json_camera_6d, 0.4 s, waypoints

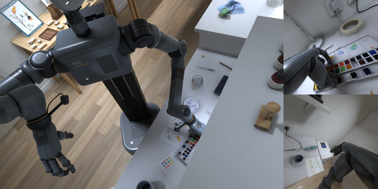R -242 194 594, 22 52 82, 17 81 -56, 96, tips 17 -13 122, 29 106 123, 6 107 125, -18 107 121. L 326 243 1027, 17 57 80, -88 -28 39, 14, tips 17 -25 107, 26 -68 109, 6 -44 75, -13 -40 67. Base. Camera 1796, -22 -52 -82
{"right": {"position": [-0.242, 0.194, 0.594], "rotation": [0.961, -0.263, -0.089, 0.170, 0.811, -0.559], "gripper": 0.096, "thumb": [0.017, -0.013, 0.122], "index": [0.029, 0.106, 0.123], "middle": [0.006, 0.107, 0.125], "ring": [-0.018, 0.107, 0.121]}, "left": {"position": [0.326, 0.243, 1.027], "rotation": [-0.449, 0.771, -0.451, -0.877, -0.284, 0.388], "gripper": 0.014, "thumb": [0.017, -0.025, 0.107], "index": [0.026, -0.068, 0.109], "middle": [0.006, -0.044, 0.075], "ring": [-0.013, -0.040, 0.067]}, "base": [0.000, 0.000, 0.000]}

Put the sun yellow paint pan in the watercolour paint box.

{"right": {"position": [-0.242, 0.194, 0.594], "rotation": [0.961, -0.263, -0.089, 0.170, 0.812, -0.559], "gripper": 0.096, "thumb": [0.017, -0.013, 0.122], "index": [0.029, 0.106, 0.124], "middle": [0.006, 0.107, 0.125], "ring": [-0.018, 0.107, 0.121]}, "left": {"position": [0.334, 0.205, 1.022], "rotation": [-0.356, 0.795, -0.491, -0.917, -0.198, 0.345], "gripper": 0.014, "thumb": [0.017, -0.025, 0.107], "index": [0.026, -0.067, 0.108], "middle": [0.006, -0.044, 0.074], "ring": [-0.013, -0.040, 0.067]}, "base": [0.000, 0.000, 0.000]}
